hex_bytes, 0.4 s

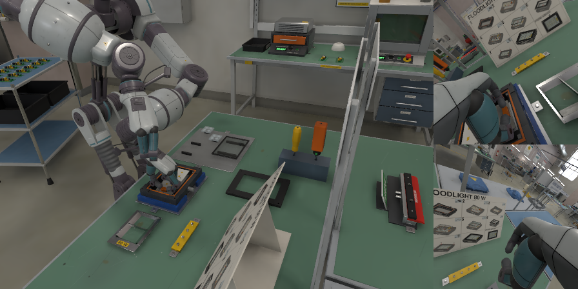R -188 443 690, 1 100 0, 25 -1 -97, 4, tips 25 41 133, 27 76 135, 9 54 93. L -211 708 878, -2 100 1, -93 -2 36, 7, tips 24 -39 133, 27 -77 135, 9 -56 78. Base. Camera 1550, -2 51 86, 100 3 0

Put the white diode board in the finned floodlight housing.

800800800800800800F7A8008008008008008008008008008008007BD800800800FFF800800800800800800800800800800800800
